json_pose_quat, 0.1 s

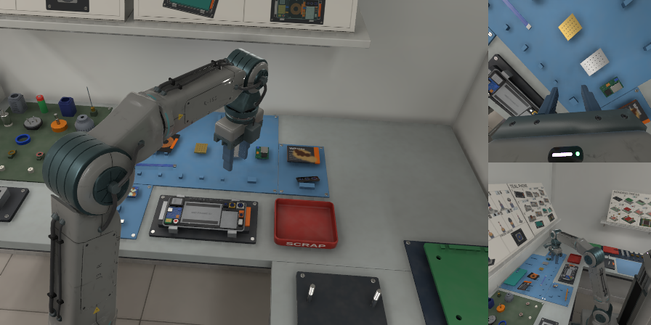R 433 -289 46, 0 7 -100, 73 -68 -4, 45. Base. Camera -253 -221 666, 73 -9 -67, -10 -99 3
{"arm": {"position": [0.433, -0.289, 0.046], "rotation": [0.030, -0.917, -0.397, -0.015], "gripper": 0.045}, "base": [0.000, 0.000, 0.000]}

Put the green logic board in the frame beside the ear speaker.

{"arm": {"position": [0.462, -0.325, 0.040], "rotation": [0.032, -0.864, -0.502, -0.024], "gripper": 0.051}}
